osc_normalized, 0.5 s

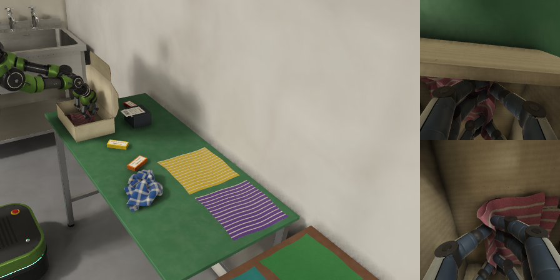R 595 -46 41, 3 11 -99, -100 0 -3, 0, tips 0 -5 145, 12 9 145, -12 9 147. L 595 33 41, 3 -11 -99, 100 0 3, 0, tips 0 7 146, 12 -9 146, -12 -6 148. Base. Camera -50 -1872 1071, 54 66 -52, 80 -59 9

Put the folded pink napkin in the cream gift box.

[0.022, -0.001, -0.013, 0.000, -0.027, 0.001, 1.00, 0.000, 0.000, 0.000, 0.000, 0.000, 0.000, 0.000, 0.000, 0.000, 0.019, -0.003, -0.017, -0.002, -0.030, 0.000, 1.00, 0.000, 0.000, 0.000, 0.000, 0.000, 0.000, 0.000, 0.000, 0.000, 0.000, 0.000, 0.000]
